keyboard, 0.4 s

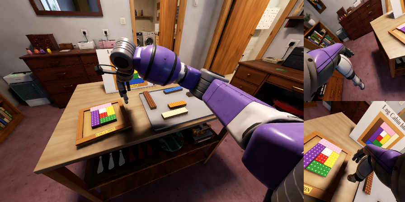R -129 280 394, 5 99 -11, -40 12 91, 53, tips 15 13 124, 24 81 125, 7 81 125, -10 40 66. L -481 130 -20, 0 100 0, 58 0 -81, 96, tips 15 12 123, 21 -106 124, 4 -106 125, -12 -107 122. Base. Head -35 37. Camera 376, 0 61 79, 100 0 0

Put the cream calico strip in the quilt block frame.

R> d115 f3 s10 i3 e1 j1
